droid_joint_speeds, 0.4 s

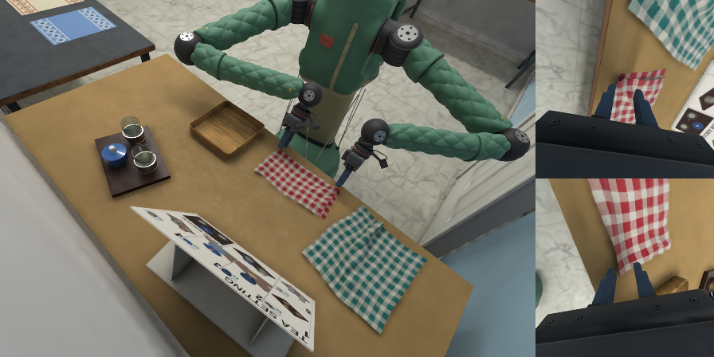R joints 82 26 -90 126 51 -101 16, 634 43 842, 52 -7 -85, 84 -14 53, 30. L joints 67 69 -72 132 -125 75 -33, 669 300 845, 52 -7 -85, 85 -11 52, 30. Torso joints 541. Base. Camera 1325 276 1618, -54 -21 -81, -51 85 12

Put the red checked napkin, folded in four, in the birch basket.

[0.39, -0.11, -0.06, -0.14, 0.72, 0.01, 0.98, 0.73, 0.36, -0.12, 0.11, -0.38, 0.90, 0.57, -0.39, 0.72, -0.006, 0.000, 0.000, 0.000]
